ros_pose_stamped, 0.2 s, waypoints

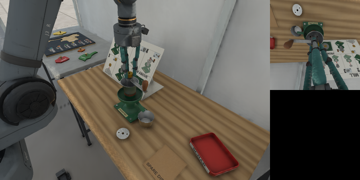R 581 101 228, 0 0 -100, -71 71 0, 29. Base. Camera 252 -338 573, 49 60 -63, 77 -64 -1
pose: {position: {x: 0.5805, y: 0.1010, z: 0.2282}, orientation: {x: -0.382, y: 0.924, z: 0.000, w: 0.001}}
gripper: {position: 0.0293}
base: {forward: 0.0000, left: 0.0000, turn_left: 0.000}

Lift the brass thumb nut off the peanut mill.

pose: {position: {x: 0.5817, y: 0.0994, z: 0.2292}, orientation: {x: -0.607, y: 0.795, z: 0.001, w: 0.001}}
gripper: {position: 0.0222}
